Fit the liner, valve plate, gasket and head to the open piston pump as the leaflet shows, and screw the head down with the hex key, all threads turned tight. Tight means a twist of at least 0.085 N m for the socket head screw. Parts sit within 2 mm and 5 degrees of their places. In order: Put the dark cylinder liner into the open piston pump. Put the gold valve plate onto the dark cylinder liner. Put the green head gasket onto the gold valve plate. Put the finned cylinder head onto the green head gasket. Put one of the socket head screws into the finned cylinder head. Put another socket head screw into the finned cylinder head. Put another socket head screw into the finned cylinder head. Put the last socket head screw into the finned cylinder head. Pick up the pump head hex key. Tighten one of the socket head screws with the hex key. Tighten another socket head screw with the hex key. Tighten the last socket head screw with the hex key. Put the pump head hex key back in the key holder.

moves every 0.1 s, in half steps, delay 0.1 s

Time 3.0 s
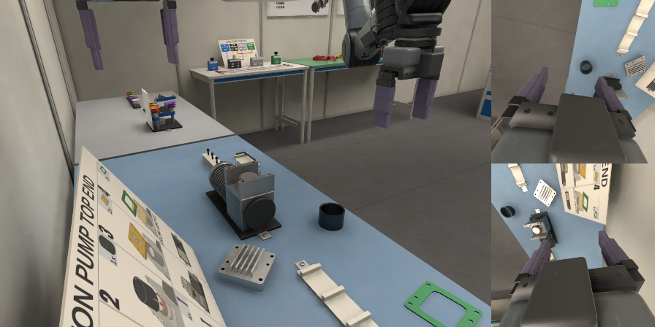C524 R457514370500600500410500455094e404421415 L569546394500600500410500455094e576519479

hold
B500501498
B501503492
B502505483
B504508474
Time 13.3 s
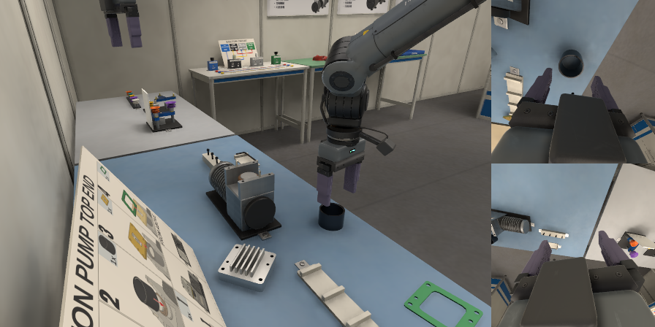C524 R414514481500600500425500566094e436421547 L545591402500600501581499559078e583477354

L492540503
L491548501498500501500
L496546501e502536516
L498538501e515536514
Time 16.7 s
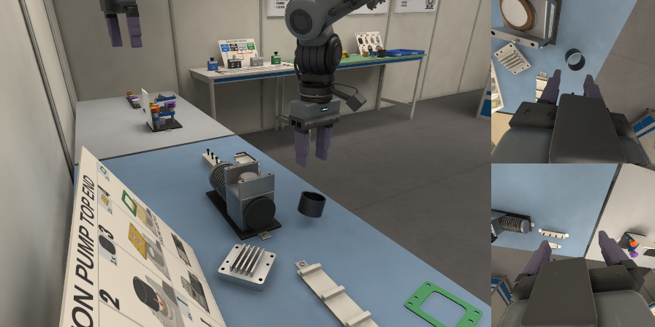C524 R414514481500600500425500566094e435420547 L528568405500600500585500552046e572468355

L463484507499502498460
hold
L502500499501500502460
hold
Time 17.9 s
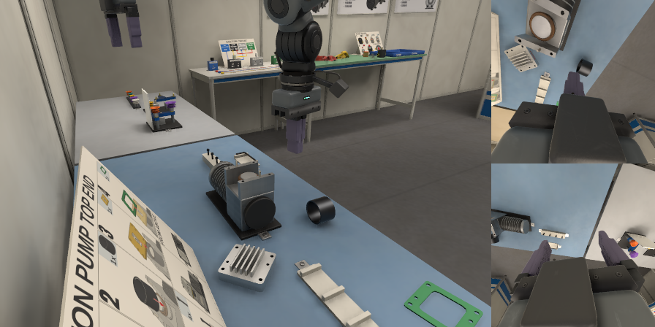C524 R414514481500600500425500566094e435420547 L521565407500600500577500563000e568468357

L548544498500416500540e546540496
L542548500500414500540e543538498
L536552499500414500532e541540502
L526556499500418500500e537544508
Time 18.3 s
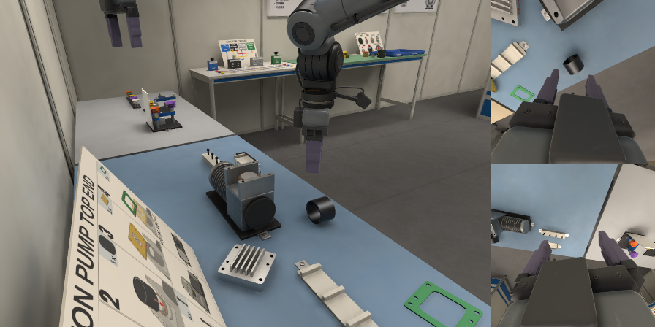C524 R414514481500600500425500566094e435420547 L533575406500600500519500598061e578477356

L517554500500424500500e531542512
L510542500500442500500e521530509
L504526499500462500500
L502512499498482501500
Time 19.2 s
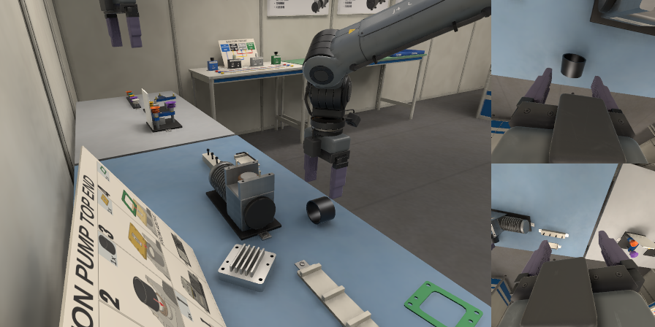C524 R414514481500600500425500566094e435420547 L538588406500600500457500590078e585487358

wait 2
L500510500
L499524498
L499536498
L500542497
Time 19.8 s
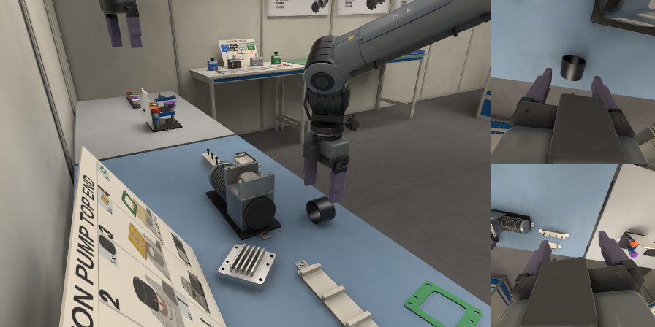C524 R414514481500600500425500566094e435420547 L537591406500600500457500590078e585488359

L502544499
L500542500
L498536501
L498530501501500502500
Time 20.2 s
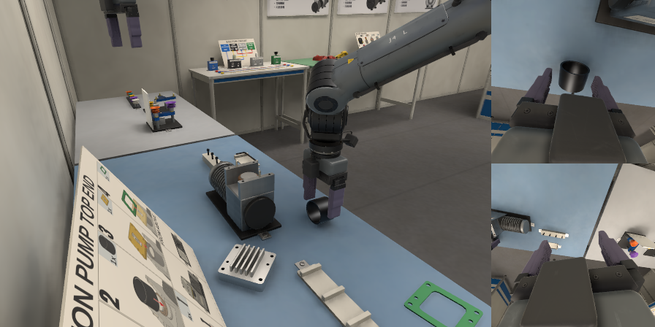C524 R414514481500600500425500566094e435420547 L537601406500600500457500590078e585493362

L501522502
L502514499e494500502
Le493498500
hold
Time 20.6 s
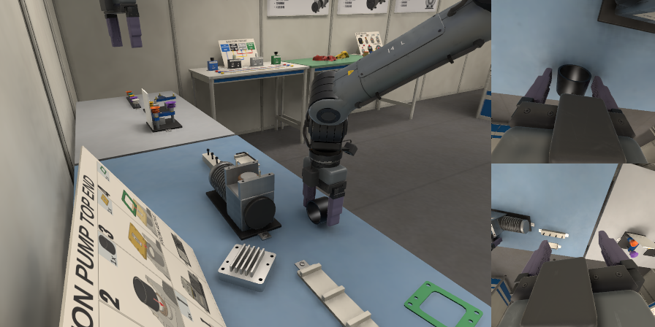C524 R414514481500600500425500566094e435420547 L538605406500600500457500590078e585494363

hold
hold
L500500500500500500460
L500500500500500500460
L500500500500500500460
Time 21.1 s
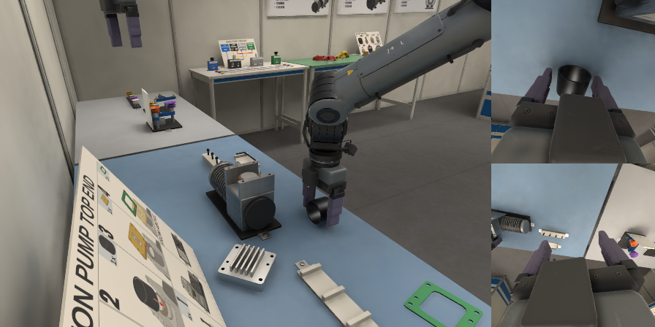C524 R414514481500600500425500566094e435420547 L537605406500600500457500590078e585494363

L500500500500500500460
L500500500500500500460
L500500500500500500490
L500500500500500500490
L500500500500500500490
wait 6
R500500503
R497502507
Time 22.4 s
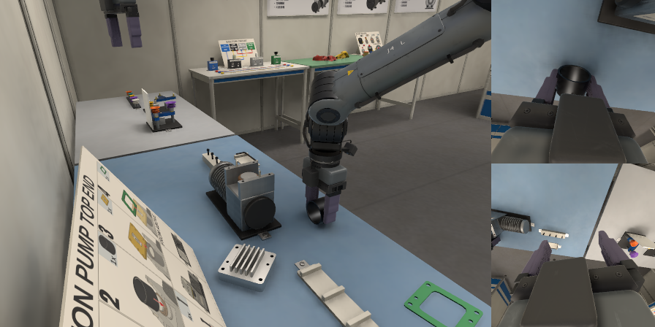C524 R414514481500600500425500566094e435420547 L537605406500600500457500590056e585494363

R498506511e504502512
R497508517e505502514
R498510521e506504515
R498512524e507510520
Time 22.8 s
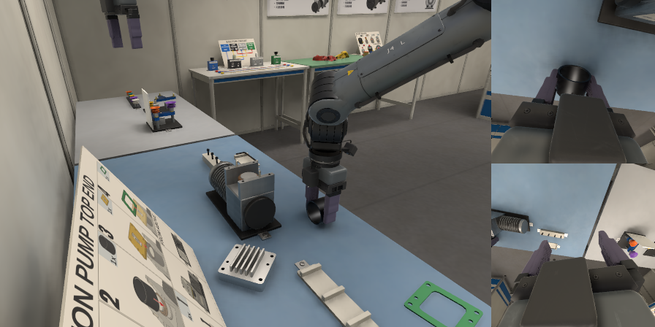C524 R413515484500600500425500566094e436421549 L537605406500600500457500590056e585494363

R499514526498500501500e509512523
R500518527e510514527
R503522528e509518526
R507526527499498498500e510522527
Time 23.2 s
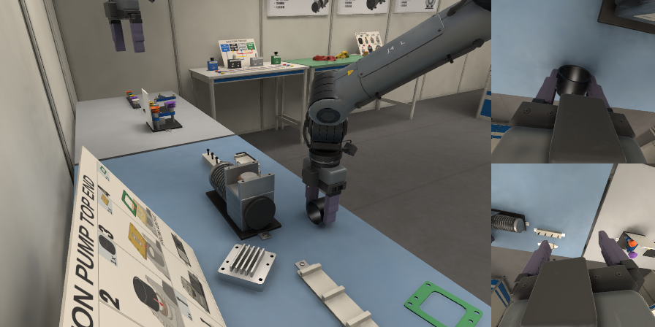C524 R413518489500600499425500566094e438424554 L537605406500600500457500590056e585494363

R511530526498496497500e510526527
R516534523498494497500
R520536518498492497500e508532524
R524540512495492496500e508538521
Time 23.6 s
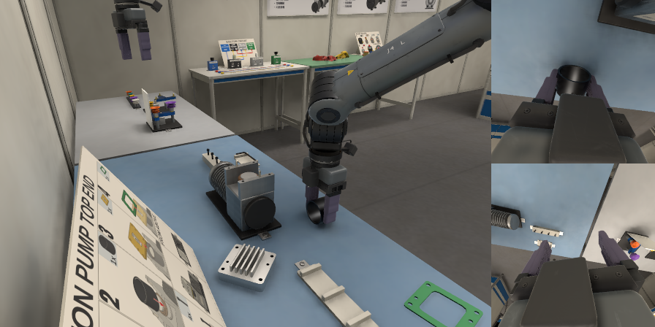C524 R415524494501600498423502564094e440429560 L537605406500600500457500590056e585494363

R529544506495490496500e507542520
R535544497496486495500e501544512
R539544489495484494500e500546510
R541544485494482495500e500546503
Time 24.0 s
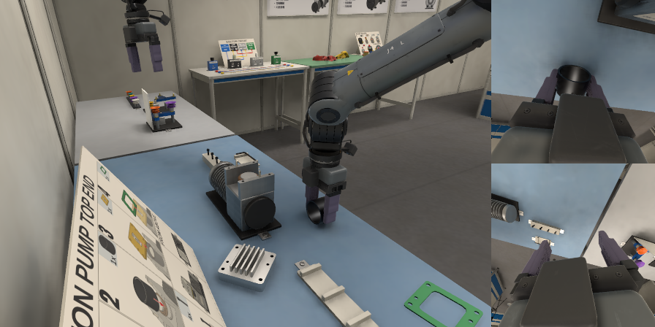C524 R422534496505600495418507557094e441438564 L538605406500600500457500590056e585494363

R545544477494480495500e494544499
R546542472495478496500e494544492
R548540468495476496500e491544487 Le502500499
R551536465495474496500e489540485
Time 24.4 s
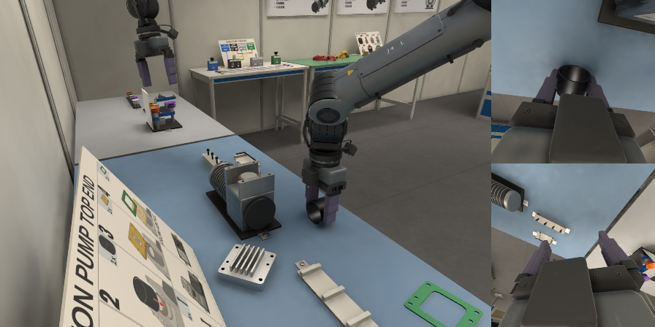C524 R431544492510599491411513543094e440449564 L537605406500600500457500590056e585494363

R553532457493468497500e484538474
R551530461494468499500e483532470
R544524466496470501500e483524470
R541520468497470502500e482518464
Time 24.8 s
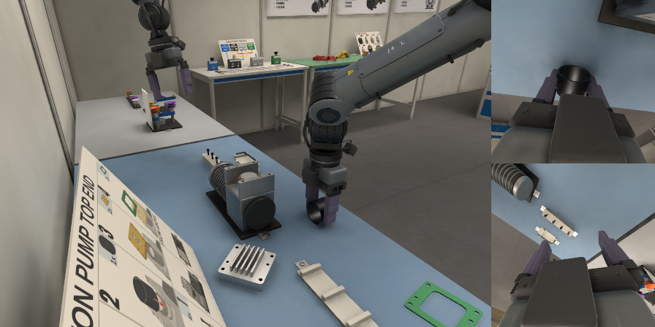C524 R442551483514599490404516522094e437457559 L538605406500600500457500590056e585494363

R538516470498468504500e480512462
R533514474498468504500e482510461
R529512479499468506500e483508463
R524510482500470507500e482500461
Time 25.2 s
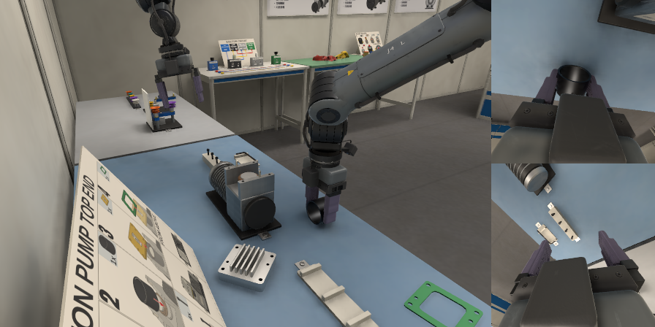C524 R451555477514599491401514498094e433460551 L537605406500600500457500590056e585494363

R518508487502472506500e483496466
R511504492502474506500e485492466
R508504494501476509500e488492469
R505502496501476509500e489488471
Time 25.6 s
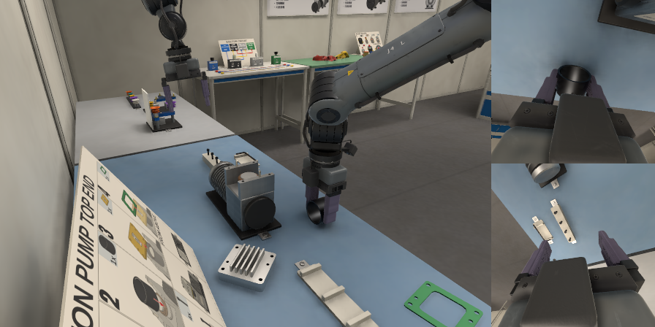C524 R455557474510599495403509476094e430459543 L538605406500600500457500590056e585494363

R503502500503478508500e489484471
R497500500503482508500
R498500501503486508500e490486480
R497500502502488506500
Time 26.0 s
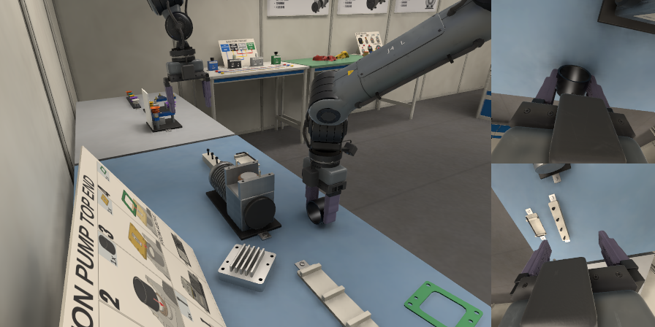C524 R455557473504600498408503461094e427457537 L537605406500600500457500590056e585494363

R494500502504490505500
R498500504502492503500e496490488
R498500501501494502500
hold
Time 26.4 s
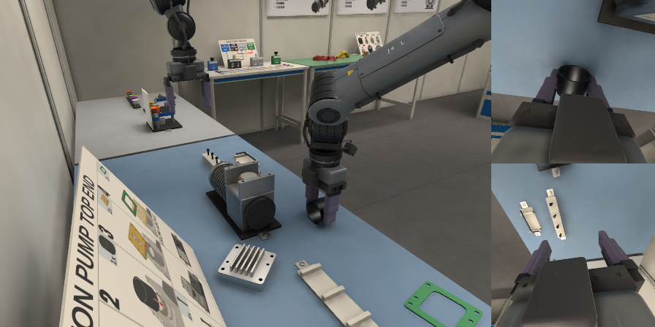C524 R455557474501600500411500453094e426455533 L538605406500600500457500590056e585494363

R498500501
hold
hold
R511492492498506497482 L500490500500502500500
R523484481494516492500 L498478501501504502500
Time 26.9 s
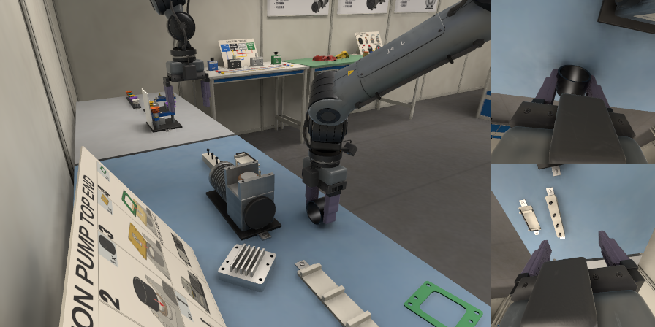C524 R454557474500600500412500452094e426454533 L537605406500600500457500590056e585494363

R540474466489528485500 L494456505506514508500
R554464456488538479500 L489436508511526515500
R566458448487544475500 L482418513515538521500e538446463
R570456443486546471500 L475406520517546527500e543440464
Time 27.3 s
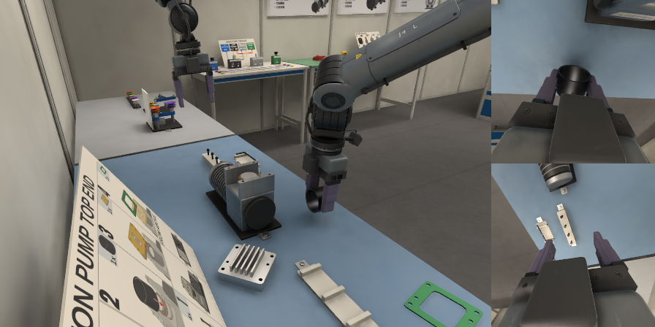C524 R461553469508599494406506467076e426454534 L536598407495600503464495593056e589489359

R573456440487548468500 L470402524515550531500e551446471
R574456442490548465500 L468402528513550535500e552452477
R576458441493546463500 L467404529511548539500e550454481
R574460439494544460500 L464404528509546540500
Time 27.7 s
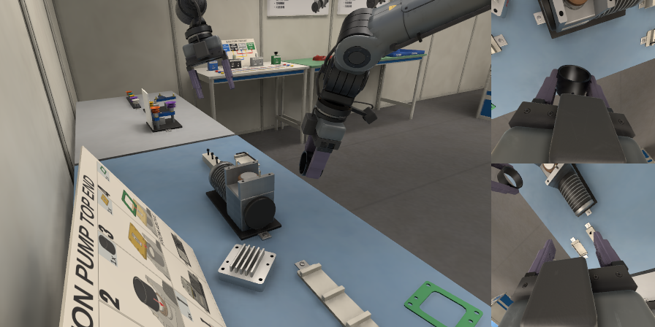C524 R477543456525594479403526500076e426453533 L531577411478596519501481598056e599477352

R574464439495542459500e498512480 L461404531506546543500
R574468439498542460500e496516471 L457408536504544544500
R571476441501538460500e497524468 L454420538502540543500
R565486446500532463500e497530472 L452436539500536542500
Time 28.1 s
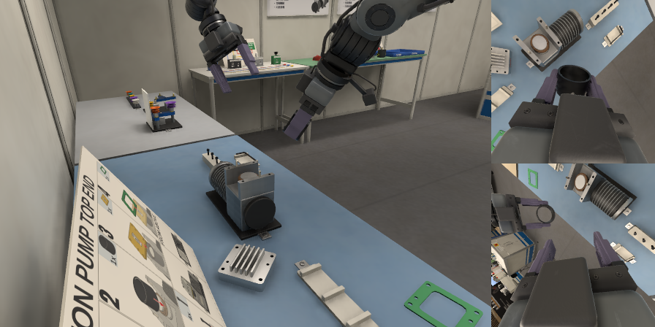C524 R495534441543582463423555533076e425456527 L521553419457583537546485588056e607470350

R546498462501524470500e502528479 L460462534499526533500
R529504475500516480500 L473482524498516521500
R513504488499508491500 L487494512500508510500
hold
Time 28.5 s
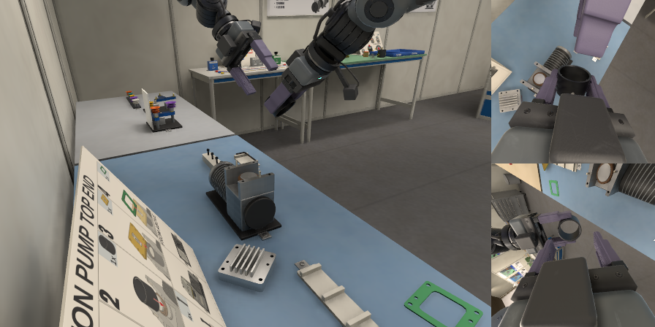C524 R506532432553572454445570546076e425462522 L513544426447571546565499576056e607470350

hold
R498500501500500500500 L500500500
hold
hold
hold
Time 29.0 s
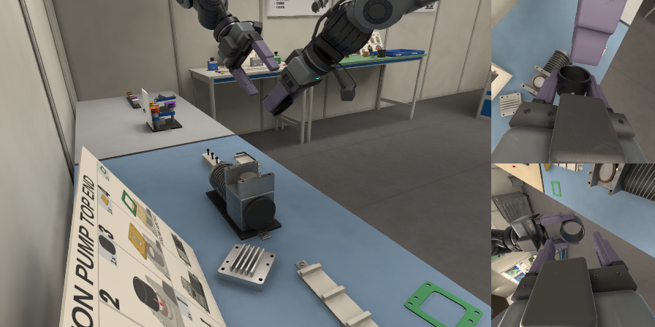C524 R507532432553571453447571546076e425462522 L512544427447571547566500575056e607471350

R504504495
R509510491
R513516488
R516520484502500499500
R516522484
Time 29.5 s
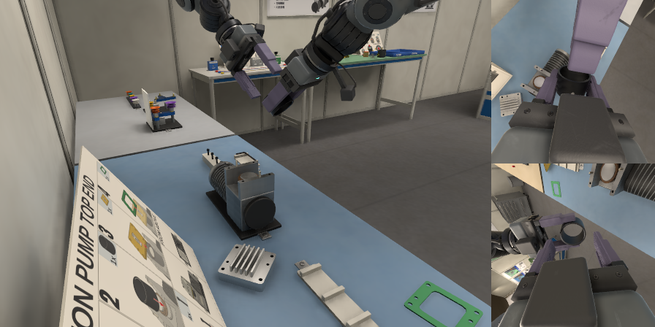C524 R508534430553571453446571546076e425464519 L512544427447571547566500575056e606471350

R517522486
R516520488
R513518488
R513518488
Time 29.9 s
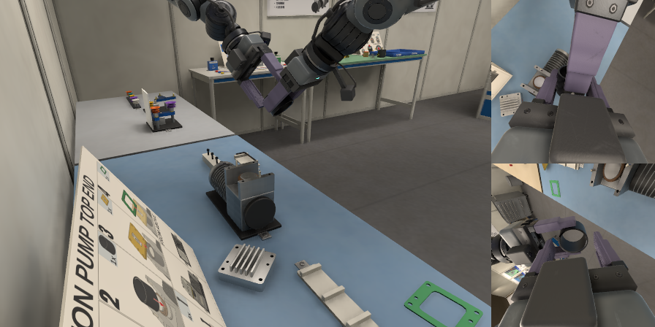C524 R512539427553571454447571547076e426468513 L512544427447571547566500575056e606471350

R513516491
R510512493
R504508495
hold
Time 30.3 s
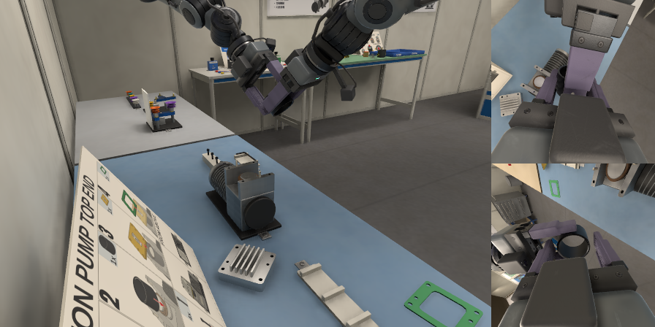C524 R514542425553571454447571547076e427471509 L512544426447571547566500575056e606471350

R502500499
R502500499499498498460
R500500500499498498460
R498500501500500500460
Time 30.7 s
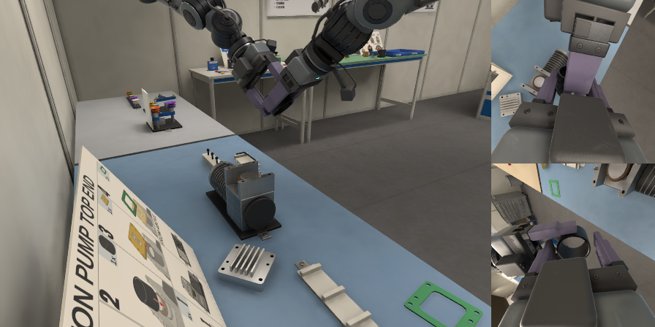C524 R515543424554570454447571546076e427472509 L512544427447571547566500575056e606471350

hold
R502500499500500500460
R502500499500500500460
R500500500500500500490
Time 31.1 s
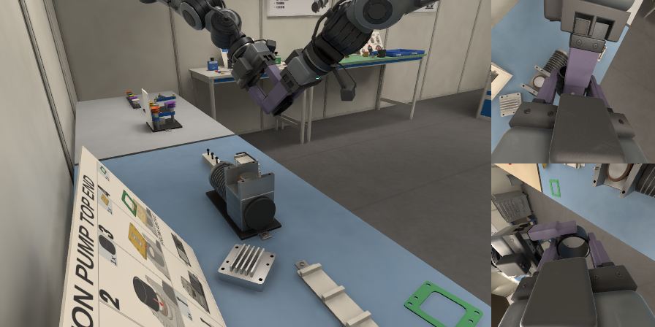C524 R515543425554570454447571546056e427472509 L512544426447571547566500575056e607471350

R500500500500500500490
R500500500500500500490e498494494
hold
hold
hold
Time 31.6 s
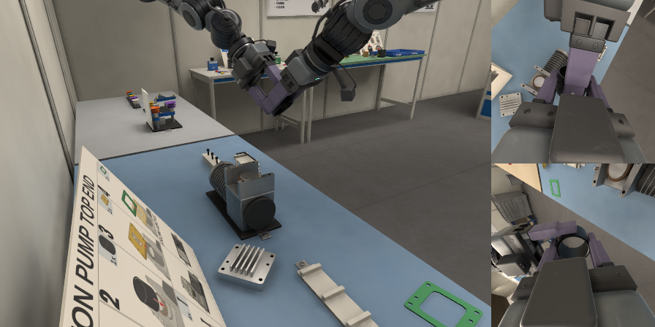C524 R515543424554570454447571546056e427471508 L512544426447571547566500575056e607471350

hold
L500500500500500500516
hold
hold
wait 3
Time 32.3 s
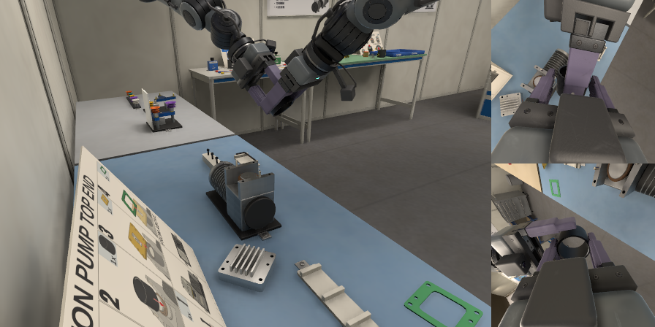C524 R515543425554570454447571546056e427471508 L512544426447571547566500575072e607471350

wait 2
L504494495
L509488491
L518478484
R499500498501500502500 L526470479
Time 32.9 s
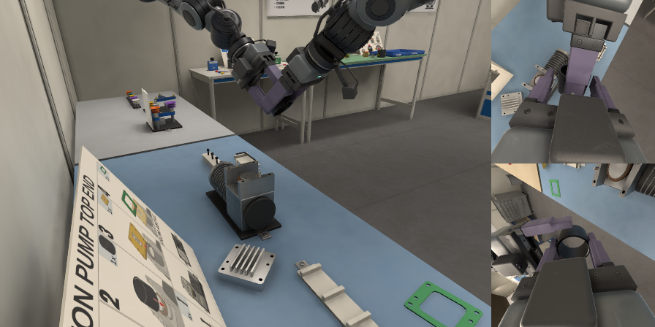C524 R515543425554570454447571546056e427471508 L513543426447571547566500575072e608470350

R496504495500496507500 L537466466496498495500
R492510489498490514500 L549468455492496486500
R486518481498480524500 L564478439488496479500
R480524475499470533500 L576492428483494473500e550448504
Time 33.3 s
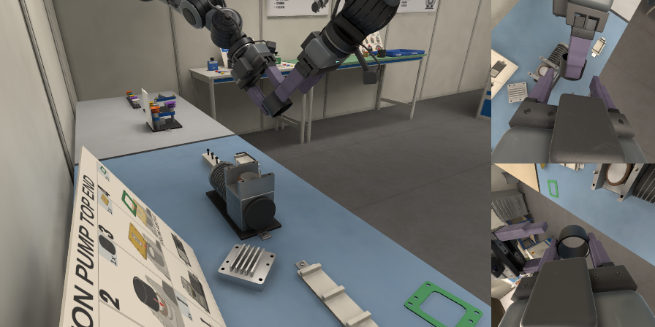C524 R514544423552573455442568544056e427470505 L522535418450574544564499577072e618462350

R477528472501464539500 L583508420482492468500e542456507
R475532469500462542500 L585520419481490467500e537466508
R474532467502458540500 L586532421479490468500
R473532470506456540500 L583538420478490469500
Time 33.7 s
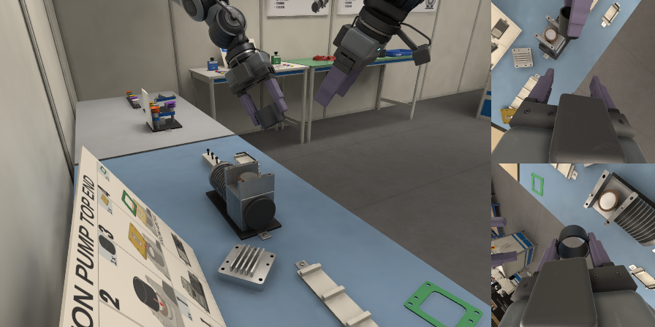C524 R509550417540586467416549525056e429466488 L539536402465589530559496581072e629453352

R473532470507456537500 L583544420478490469500
R475534469508456536500e547472407 L580550423478490469500
R476536473510454535500e552472411 L571558431479490471500
R476534473511454532500 L561562441479492474500
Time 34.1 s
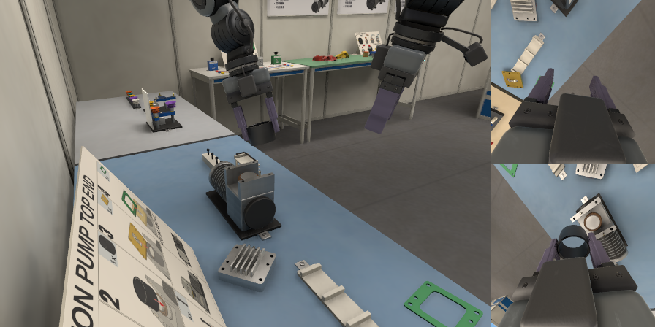C524 R503558411523596482403522495056e438460468 L557545385484598514551496586072e634452354

R478534479514456527500 L544554461483494480500
R481532484515460524500 L525538477488496487500
R487526489511470519500 L510520490493498493500
R493516493507482513500
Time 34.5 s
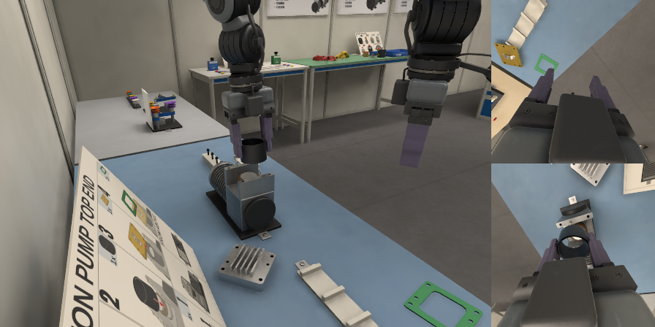C524 R499565406506600497407504463056e450458452 L567556375499600501547500588072e630455352

R498508497504492505500 L500500500
hold
hold
hold
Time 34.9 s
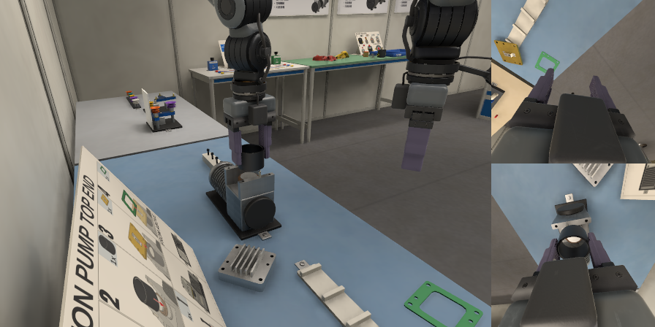C524 R498568405500600500411500455056e454458448 L567557375500600500547500588072e629456352

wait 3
R497502507
R495506511
R494512512
R494514512
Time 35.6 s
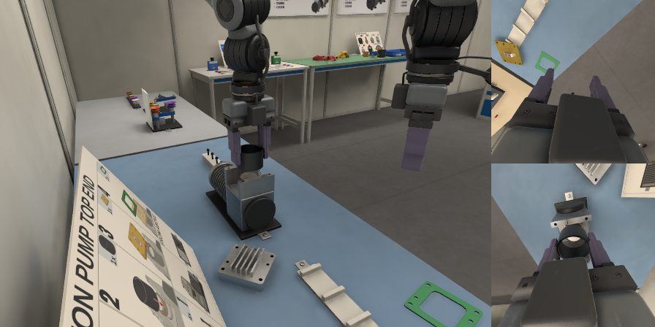C524 R497569406500600500410500455056e454458449 L567557375500600500547500588072e629456352

R496514508
R498516504
R500518500
R500520500e506506495
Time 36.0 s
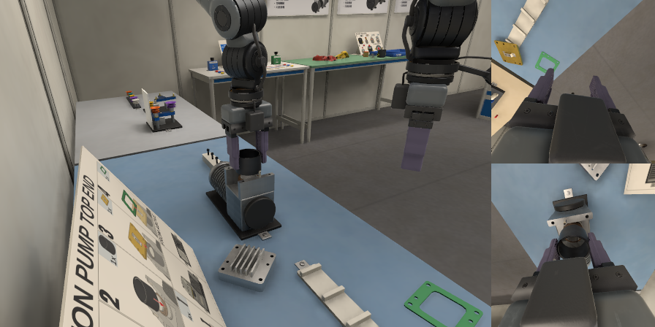C524 R496572408500600500410500455056e453461450 L567557375500600500547500588072e629456352

R500524500
R500530500
R500532500
R500530500
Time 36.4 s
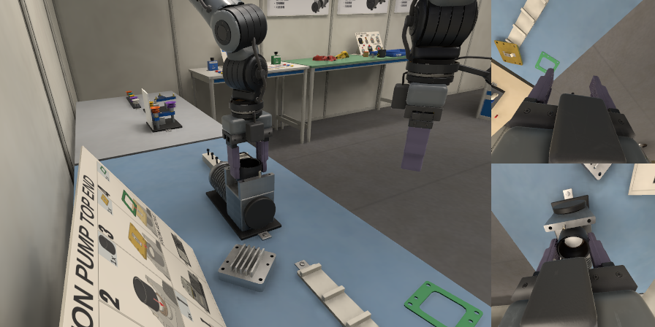C524 R496578408500600500410500456056e455464449 L567557375500600500547500588072e629456352

R500522500
R500514500
R500508500
hold
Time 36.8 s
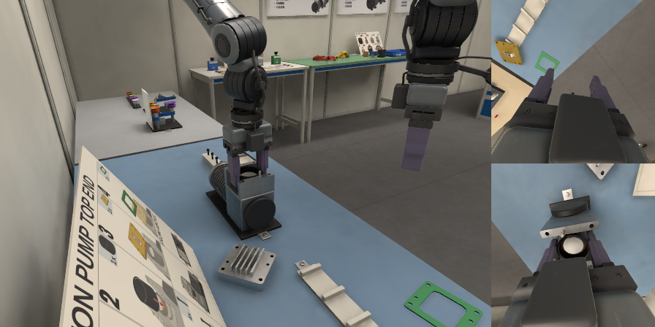C524 R496583408500600500410500456056e456467449 L567557375500600500547500588072e629456352

hold
R500502500500498500512
hold
hold
hold
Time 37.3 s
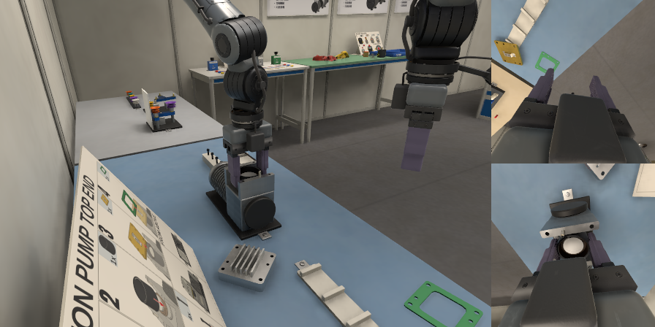C524 R496583408500600500411500455057e456467449 L567557375500600500547500588072e629456352

hold
hold
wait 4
R500490500 L497506485502500499475
R498480501 L494512467503498500500e500496500
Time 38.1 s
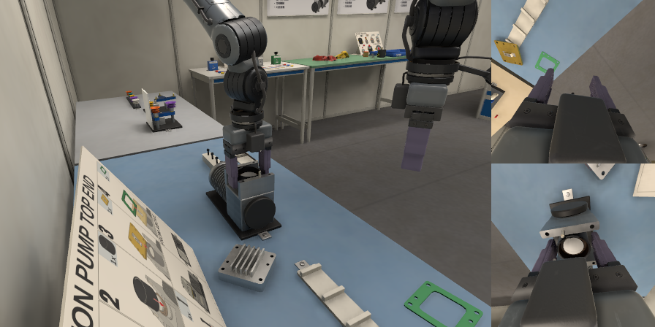C524 R496583408500600500411500455068e456467449 L567557375500600500547500588072e629456352

R497466502 L486520443504498502500e500498500
R495452506 L484530423504500502500e493500497
R486440522 L480536411505500504500
R475436540 L478538405505500504500
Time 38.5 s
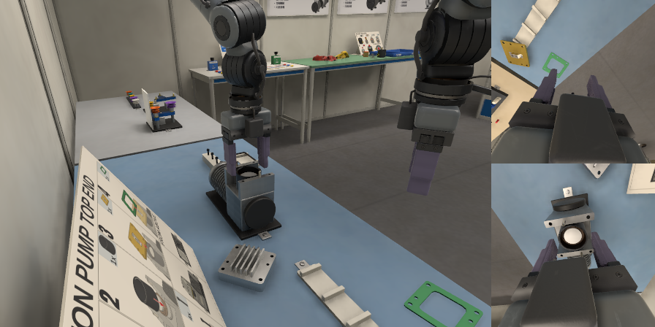C524 R495574409500600500411500455068e453462450 L564563361499600503546497589053e628456352

R462442560e445450550 L479540406505500504500
R451450575e441448562 L478540405505500504500
R446456586 L478542405505500504500
R445464589 L479546406505498504500
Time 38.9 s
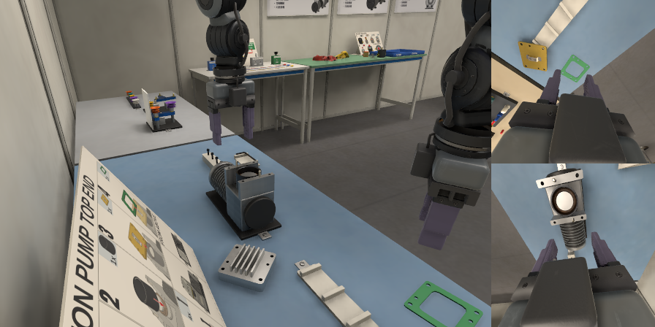C524 R486561423500600500411500455068e442452461 L560572340496600508546494588047e621458350

R447470590 L479550409504498502500
R444474590500500500500e454474597 L479552412502500503500
R443478588 L481554422502500503500
R445484589e465498619 L483556436504498502500
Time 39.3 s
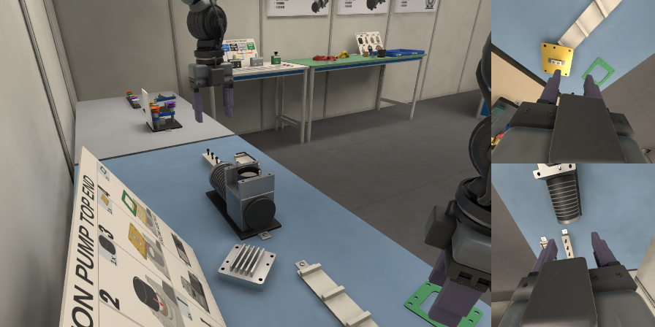C524 R474555443500600499411500455068e430445481 L555583320494599512546492588047e606466349

R447490590e471520634 L488548457
R443494592e482522643 L494536475501500502500
R446504586e494516632 L499520486
R452514577e508524620
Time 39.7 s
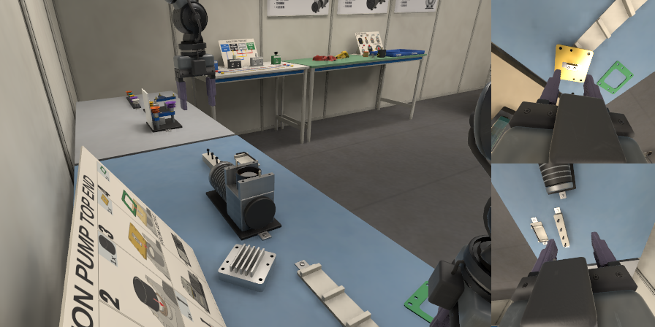C524 R463552460500600500411500455068e424447511 L552592312493599515546490588047e590476353

R465518557e511522588
R477520536
R489512515
hold
